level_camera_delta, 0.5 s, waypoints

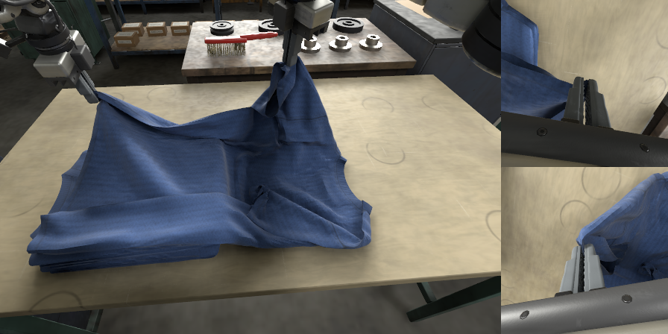R 83 222 501, -1 98 21, 61 17 -77, 3. L -367 303 486, -1 99 17, -8 -17 98, 5. Base. Head 0 49. Camera 1255, 0 75 66, 100 0 0

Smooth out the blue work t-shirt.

R506499466500500500498 L499497482506500500502 B500500500 E500503
